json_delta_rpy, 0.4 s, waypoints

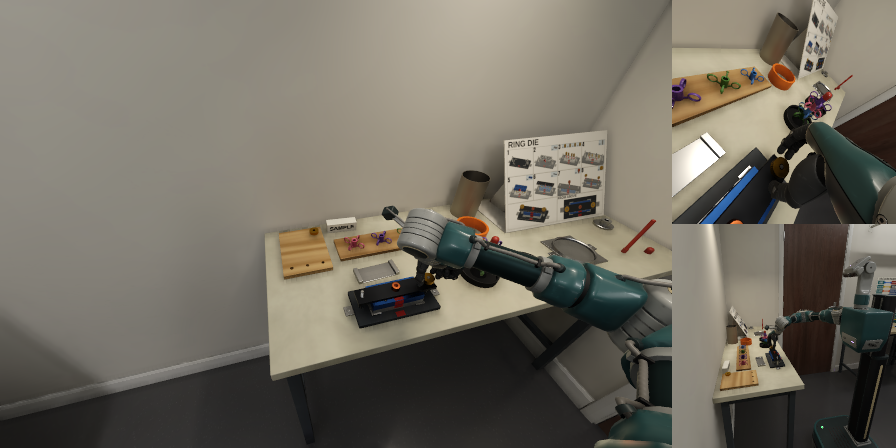R 489 -319 72, 2 3 -100, 34 -94 -2, 39, tips 14 19 125, 24 74 126, 6 73 126, -9 39 62, -22 40 57. Base. Head -11 38. Camera 138 -21 551, 77 -15 -62, -19 -98 0

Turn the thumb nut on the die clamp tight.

{"arm": {"position": {"x": 0.7, "y": -0.4, "z": -0.3}, "rotation": {"roll": -0.8, "pitch": -0.6, "yaw": 31.6}, "grip": 0.40, "thumb": {"thumb_x": 0.4, "thumb_y": 0.5, "thumb_z": 0.0}, "index": {"index_x": 0.0, "index_y": 0.3, "index_z": 0.0}, "middle": {"middle_x": 0.0, "middle_y": 0.7, "middle_z": 0.0}, "ring": {"ring_x": -0.5, "ring_y": 1.0, "ring_z": 3.6}, "little": {"little_x": 0.5, "little_y": -0.5, "little_z": 2.5}}, "base": {"forward": 0.1, "left": -0.5, "turn_left": 0.0}, "head": {"pan": 0.1, "tilt": 0.0}}
